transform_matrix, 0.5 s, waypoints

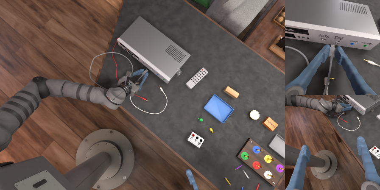R 353 -258 333, 22 72 -66, 92 -38 -11, 124. L 652 111 39, 84 0 -54, 0 -100 0, 14. Camera 427 -65 947, 14 11 -98, 65 -76 1
right matrix: 0.326 0.919 0.221 0.353 0.581 -0.380 0.720 -0.258 0.745 -0.106 -0.658 0.333; gripper: 0.124
left matrix: 0.544 0.002 0.839 0.652 0.001 -1.000 0.002 0.111 0.839 -0.001 -0.544 0.039; gripper: 0.014

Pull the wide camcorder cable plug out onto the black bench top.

right matrix: 0.327 0.919 0.222 0.353 0.581 -0.381 0.719 -0.259 0.745 -0.106 -0.658 0.333
left matrix: 0.545 0.004 0.839 0.642 0.001 -1.000 0.004 0.125 0.839 -0.001 -0.544 0.016; gripper: 0.000
